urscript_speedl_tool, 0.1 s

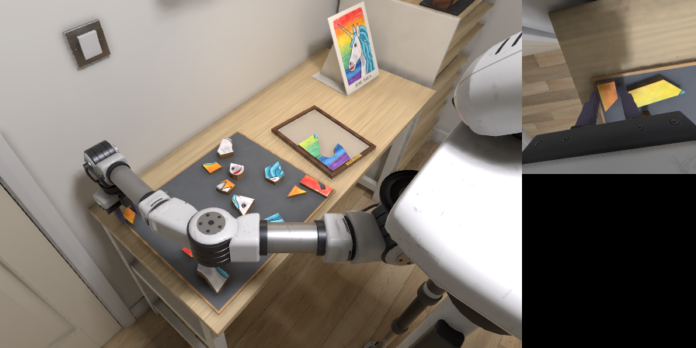R -374 816 584, 0 100 0, 61 0 79, 37. Base. Camera 842, 0 74 67, 100 0 0

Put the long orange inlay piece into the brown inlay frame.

speedl(in_tool([0.000, 0.000, 0.000, 0.00, 0.00, 0.00]), a=5)
rq_move(255)
set_base([0.000, 0.000, 0.00])
